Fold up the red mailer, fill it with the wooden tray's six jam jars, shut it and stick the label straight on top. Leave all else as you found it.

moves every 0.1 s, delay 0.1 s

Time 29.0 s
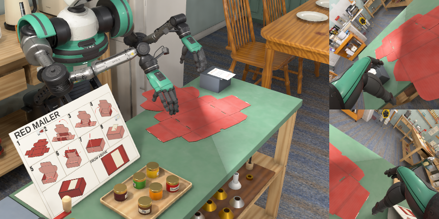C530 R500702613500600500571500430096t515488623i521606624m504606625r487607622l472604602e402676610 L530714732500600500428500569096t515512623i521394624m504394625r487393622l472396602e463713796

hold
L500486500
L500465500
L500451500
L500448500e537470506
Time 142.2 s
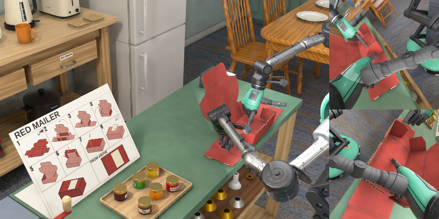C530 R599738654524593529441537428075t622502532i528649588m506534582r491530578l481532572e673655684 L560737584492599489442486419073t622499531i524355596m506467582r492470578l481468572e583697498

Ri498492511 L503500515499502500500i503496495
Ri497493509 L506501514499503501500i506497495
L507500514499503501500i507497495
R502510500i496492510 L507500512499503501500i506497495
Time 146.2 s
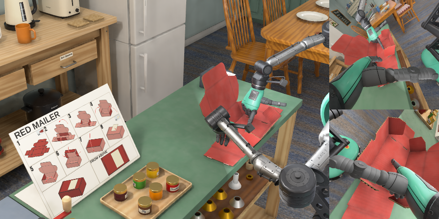C530 R599738654523593529441537428075t622502532i527650589m506534582r491530578l481532572e673655684 L557720572503600508463509407096t592516592i521388622m504412626r487410624l474422611e590687480

Lt428497531i500506502m500483499r501484498
Ri497492511 Lm500491499r501495499l500492496
Lt484497502
Lt492499501
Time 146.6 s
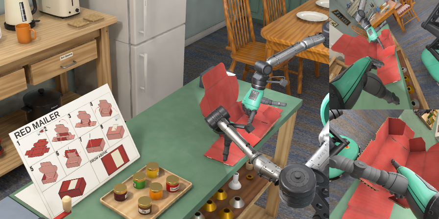C530 R599738654523593528441537428075t622502532i527649589m506534582r491530578l481532572e673655684 L556720572503600508463509407096t520513623i521398625m504394625r488393622l472396602e590687480

Ri498492511 Lt495499500
hold
Ri499492511 L498501502502499499500t499494502i500503500m500505500r500505500l501504502
L497502504507498498500t499489502i500509500m500511500r500511500l501508504e504502496
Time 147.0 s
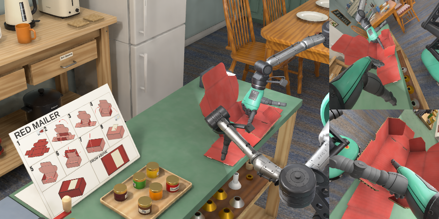C530 R599738654523593528441537428075t622502532i527649590m506534582r491530578l481532572e673655684 L556720572504600509464510407096t516511623i521400626m504395625r488395622l472396603e590687480

L496504506510498496500t499486501m500512500r500511500l500508504
L495504507511497496500t500490500i500505499m500512500r500510499
L495503508511497496500t500492499i500507499m500512500r500511500l500506503
L496504507511497496500t500497500i500500499m500502500r500506500l500506503
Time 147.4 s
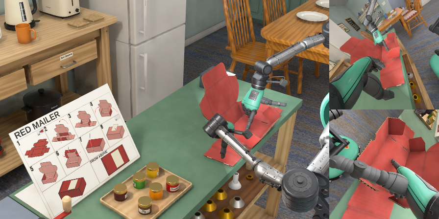C530 R599738654523593528441537428075t622502532i528649590m506534582r491530578l481532572e673655685 L555721576508597525468526409071t515496625i521410626m504411625r488410622l472405607e593691480

Ri498492511 L495504507511497496500t500491500i500504500m500501500r500506500l501508502
Ri497492511 L496504507511497496500t500498500m500502500r500502500l500502500
L496504507511497496500t500497500i500505500m500505500r500504500l500502500
L496504507511498496500t500499500i500504500m500505500l499500499
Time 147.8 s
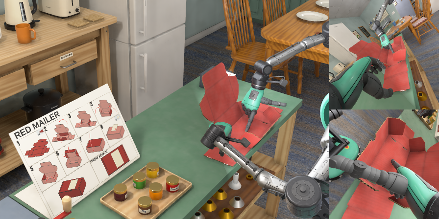C530 R599738654523593528441537428075t622502532i527649590m506534582r491530578l481532572e673655684 L554723579512590543475545414061t515491625i521415626m504415625r488416622l473415610e597699481

R502510501 L496504506508498496500t500496500i500501500m500501500l499500499
L497503504504499498500t501483498i500507499m500504499l499498499
Ri498493510 Lt500498500i500501500m500501500l499497498
Lt500504500l500498499
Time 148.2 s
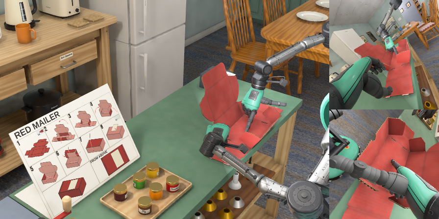C530 R599738654523593528441537428075t622502532i527649590m506534582r491530578l481532572e673655684 L553723581513587548477550417047t516481624i521419625m504418625r488417622l473418611e599702483

Ll499496499
Ri498491511
Ri498491511 L499505499501500499500
L499513497503500499500
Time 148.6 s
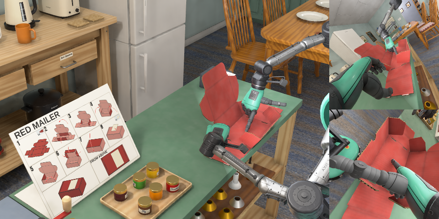C530 R599738654523593529441537428075t622502532i527649589m506534582r491530578l481532572e673655684 L554724580514586549477551417057t515489624i521417626m504417625r488417622l473416611e599703483

L499517496505500498500
L500517498505500498500
Ri499491511 L500515500504500499500
L500513502503500499500
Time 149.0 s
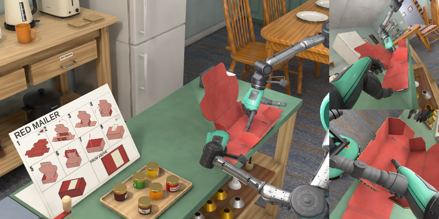C530 R599738654523593529441537428075t622502532i527649589m506534582r491530578l481532572e673655684 L554730580515582555478557421057t515489624i521417626m504417625r488417622l473416611e603707484

L500510502503500499500
hold
Ri498491511
hold
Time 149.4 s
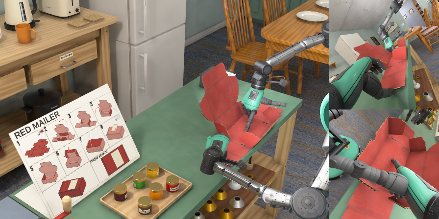C530 R599738654524593529441537428075t622502532i528649589m506534582r491530578l481532572e673655684 L554733580516581557478559422057t515489624i521417626m504417625r488417622l473416611e604709486

Ri497491511
hold
Ri497492510 L499502501
hold
Ri497493509 L499503500
Ri498494509
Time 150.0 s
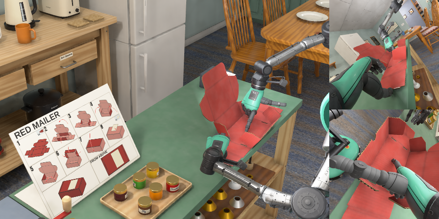C530 R599738654524593529441537428075t622502532i527649588m506534582r491530578l481532572e673655684 L554733580515581557478559422057t515489624i521417626m504417625r488417622l473416611e604709486

Ri498494508 L499502500
R502510500i498494509 L498502501
Ri498492511
hold
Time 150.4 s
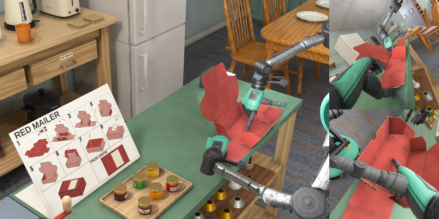C530 R599738654524593529441537428075t622502532i527650587m506534582r491530578l481532572e673655684 L554734580516581557478559422057t515489624i521417626m504417625r488417622l473416611e604709486

Ri499491511
Ri499491511
Ri500491511 L499501500
Ri500492510 L499502500
Ri500493509
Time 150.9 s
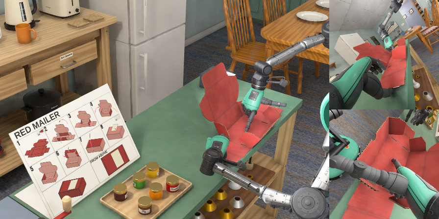C530 R599738654523593529441537428075t622502532i528649588m506534582r491530578l481532572e673655684 L554734580516581557478559422057t515489624i521417626m504417625r488417622l473416611e605709486

Ri500495508 L499502501
Ri499496506 L499503501
hold
Ri498493510
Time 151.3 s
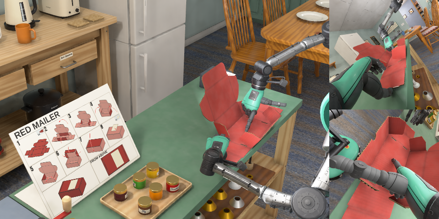C530 R599739654524593529441537428076t622502532i528651586m506534582r491530578l481532572e673655684 L554734580515581557478559422056t515488624i521417626m504417625r488417622l473416611e604710486

Ri499493510
Lt500502500
R501510500i499492511
hold
Lt499503500
Ri498492511 L500502502
L501502503
Ri497492511 L501503504
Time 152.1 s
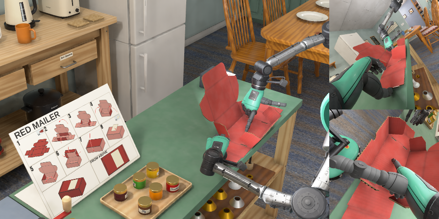C530 R599739654523593529441537428075t622502532i528650587m506534582r491530578l481532572e673655684 L555734580515581557478559422057t515489624i521417626m504417625r488417622l473416611e605710486

L501503504
L501503504t501502501
Ri497491511 L501503504
L501503503l500497499
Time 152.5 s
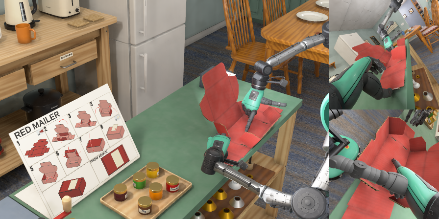C530 R599739654523593529441537428075t622502532i527650587m506534582r491530578l481532572e673655684 L555734582515581556478558422057t514489624i521417626m504417625r488417622l473416611e605710486

Ri498491511 L501503503
Ri499493510
Ri499494508 Lt502502500l499497499
Ri500495508
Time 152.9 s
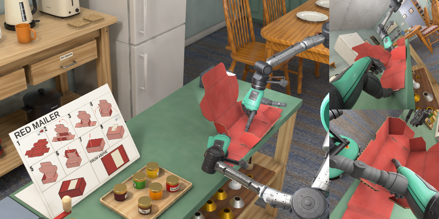C530 R599739654523593529441537428075t622502532i527650587m506534582r491530578l481532572e673655684 L556734582515581556478558422057t514489625i521417626m504417625r488417622l473416611e605710486

Ll499497499
L500504502
Ri499492511 Lt502502500
L501504503
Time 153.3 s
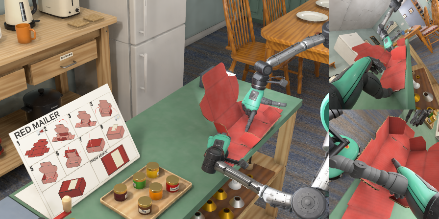C530 R599739655524593529441537428076t622502532i528651586m506534582r491530578l481532572e673655684 L556734582515581556478558422057t514489625i521417626m504417625r488417622l473417611e605710486

Ri498492511 Lt503502500
Ri498492511 L501504503
Ri497492511 L501504503t503501500
L501504503
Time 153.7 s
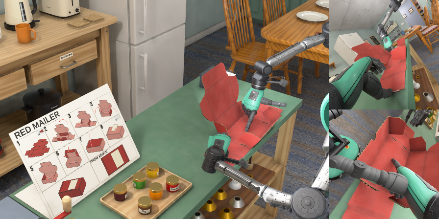C530 R599738654523593529441537428075t622502532i528650587m506534582r491530578l481532572e673655684 L556734583515581556478558422059t514491624i521417626m504417625r488417622l473417611e605710486

Lt504500500
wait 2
L501504503t505499500
Ri498491511
L501504503t505498501
Ri499491511 L502504503t505497501
L502504504
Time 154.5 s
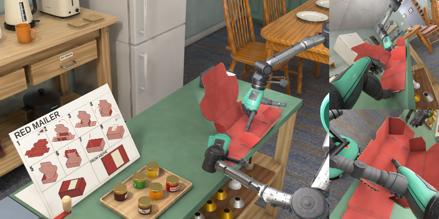C530 R599738654523593529441537428075t622502532i527650588m506534582r491530578l481532572e673655684 L556734583515581556478558422059t514491624i521417626m504417625r488417622l473417611e604710486

Ri499492510 Lt506496500
Ri499493509
Ri499494508 Lt507495500
Ri499496507
Ri499497506 Lt507495501
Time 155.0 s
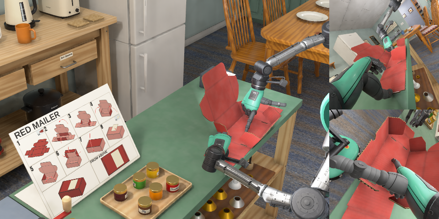C530 R599739654524593529441537428075t622502532i528650587m506534582r491530578l481532572e673655684 L556734583515582556477558422059t514491624i521417626m504417625r488417622l473417611e604710486

Lt507494501
Ri498492511
L502503503
Ri497492511 L502502504t508493500
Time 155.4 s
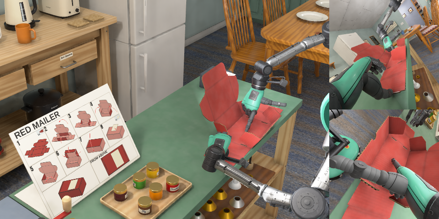C530 R599738654523593529441537428075t622502532i528650587m506534582r491530578l481532572e673655685 L556734583515582556477558422059t514492625i521417626m504417625r488417622l473417611e604710486

Ri497492511 Lt508492500
R502510500i497492511 L502501503t509491500
L502500503
L503499504t509490500
L503498504t509489500
Ri497492511 L502497503
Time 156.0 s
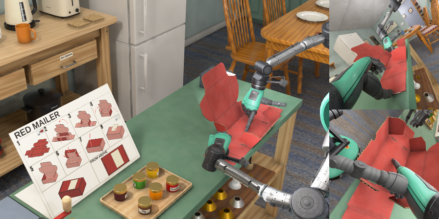C530 R599738654523593528441537428075t622502532i527650588m506534582r491530578l481532572e673655685 L556733584515582556477558422061t514493625i521417626m504417625r488417622l473417611e604710486

Ri497491511 L502496503t510487499
L503496504t510486499
Ri498491511 L503497504t510485499
L503497504
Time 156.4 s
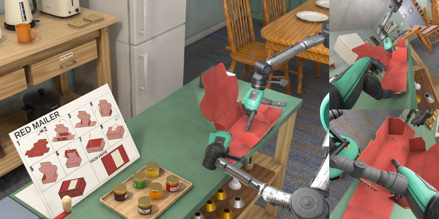C530 R599738654523593528441537428075t622502532i527649589m506534582r491530578l481532572e673655685 L556731584515582556477558422061t514494624i521417626m504417625r488417622l473417611e604709486

Ri498491511 L503496504t510484499
L503496505t510483499
L503496505t510482499
Ri498492510 L503496505
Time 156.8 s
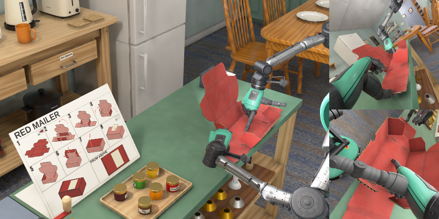C530 R599738654523593528441537428075t622502532i527649589m506534582r491530578l481532572e673655685 L557729584515582556477558422060t515492624i521417626m504417625r488417622l473417611e604709486

Ri498493509 L504496505t509482499
L504496506t509482498
Ri498494508 L504497506
L504498505t508482498
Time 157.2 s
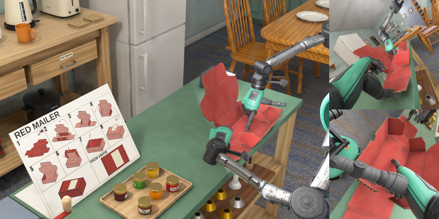C530 R599738654523593528441537428075t622502532i527649589m506534582r491530578l481532572e673655685 L557727584514582556477558421058t516491624i521417626m504417625r488417622l473416611e603708485

Ri499495507
hold
hold
hold
L505499508
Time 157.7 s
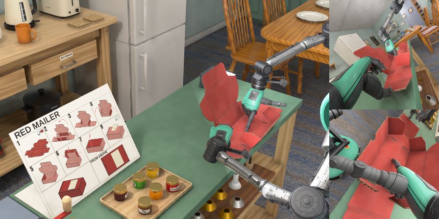C530 R599738654523593529441537428075t622502532i528650588m506534582r491530578l481532572e673655685 L557726584514582556477557421056t516489624i521417626m504417625r488417622l473416611e603708485

Ri498494509 L507494511
L509492513t507484499
Ri498492510 L509494513t507485499
Ri498491511 L509496514
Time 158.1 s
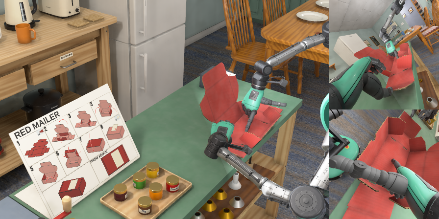C530 R599738654523593529441537428075t622502532i527650588m506534582r491530578l481532572e673655685 L559721587514582556477557421051t516483624i521417626m504417625r488417622l473416611e602707485

L509497515t505495500
L509496514t504504502
L507496511t502508502
L505498507t502510502
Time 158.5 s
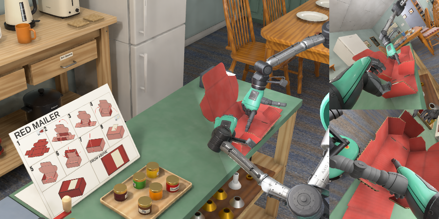C530 R599738654523593528441537428075t622502532i528650588m506534582r491530578l481532572e673655685 L562719592515581556478558422043t519475624i521417626m504417625r488417622l473416611e601708487

L502500503t501511501
Lt502511500
Lt502511500l500499499
Lt502511500l500498499
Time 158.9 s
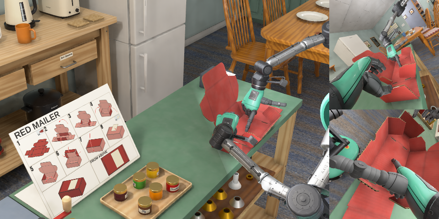C530 R599738654523593529441537428075t622502532i528650588m506534582r491530578l481532572e673655684 L563718593515581557478559422051t516483624i521417626m504417625r488417622l473415611e601708487

Lt502510500
Lt502510500l499497499
Lt503509500
hold
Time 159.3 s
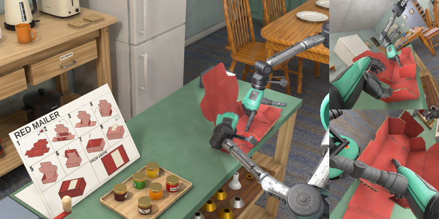C530 R599738654523593529441537428075t622502532i527649588m506534582r491530578l481532572e673655684 L563717593515581557478558422058t514490624i521417626m504417625r488417622l473418611e601708487

hold
hold
Ri499492510
Lt505503501
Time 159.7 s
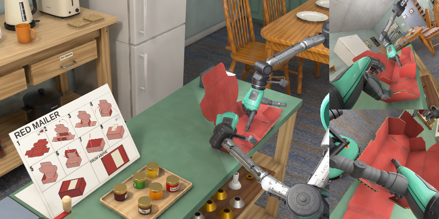C530 R599738654523593529441537428075t622502532i527649588m506534582r491530578l481532572e673655684 L563717593515581556478558422060t514492624i521417626m504417625r488417622l473418611e601707487

L498502498t502495501i500505500m500505500r500505500l499496498
Ri499494509 L494496490l499502498
Ri499495508 L487498480t501490500i500505500m500505500r500505500l499503498
Ri498495508 L478510470t501499500i500502500m500501500r500504500l500505498
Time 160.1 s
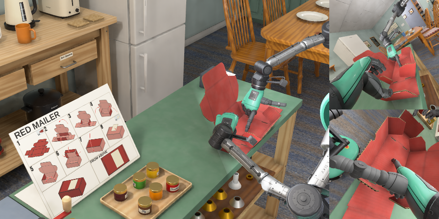C530 R599739655523593528441537428075t622502532i528650587m506534582r491530578l481532572e673655685 L561716590515581556478558422052t515488625i521421626m504422625r488421622l473419611e602707485

Ri497492511 L477525469t500490498i500508499m500505499l500502499e507500495
L483539478t500497500i500503500m500502500e507505499
L491541490t500492499i500504499m500503499
Ri497492511 L498531500t500501500i500498500m500499500
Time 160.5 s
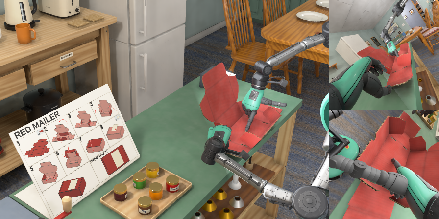C530 R599738654523593529441537428075t622502532i527650588m506534582r491530578l481532572e673655685 L554728579516581557478559422040t515481624i521427625m504425625r488424622l473422609e605709485

Ri497491511 L501516504t500501500
Ri498491511 L500507503
hold
hold
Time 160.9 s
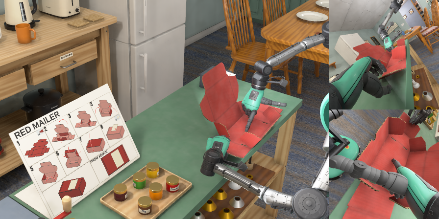C530 R599738654523593529441537428075t622501532i527650588m506534582r491530578l481532572e673655685 L555734580516581557478559422041t515481624i521425625m504425625r488424622l473422609e605710486

Ri499492510
Ri499493509 L500501502
Ri499494508 L503500507
Ri499495507 L506500511500499499500
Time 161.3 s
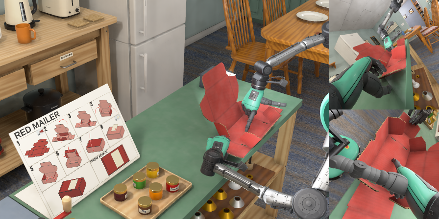C530 R599739654523593529441537428075t622501532i528650587m506534582r491530578l481532572e673655685 L555734581516581557478559422041t515481624i521425625m504425625r488424622l473422609e605711486

Ri499496506 L506500512
Ri499497505 L506499511
L505496510
Ri499497505 L504494509
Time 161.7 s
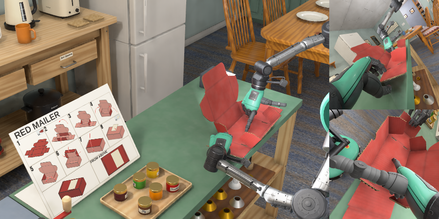C530 R599739655524593529441537428076t622501532i528651585m506534582r491530578l481532572e673655685 L558733586516581557479559422041t515481624i521425625m504425625r488424622l473422609e606711487

R501509499 L504493508
Ri499496507 L503493507
L502491505
R501509499i498493510 L502490504502500499500
